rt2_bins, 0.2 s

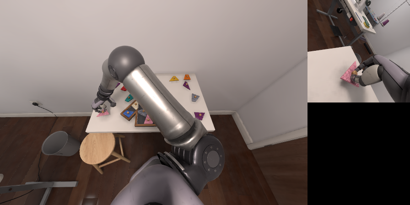R 546 -8 54, 0 0 -100, 34 94 0, 3, tips 13 28 104, 13 51 105, 6 37 60, -8 34 53. Base. Head -40 55. Camera 106 -47 601, 43 -36 -82, -64 -77 0

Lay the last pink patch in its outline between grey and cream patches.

0 119 106 142 128 128 82 255 127 129 128 128 128 128 128 128 127 128 128 128 128 128 128 128 128
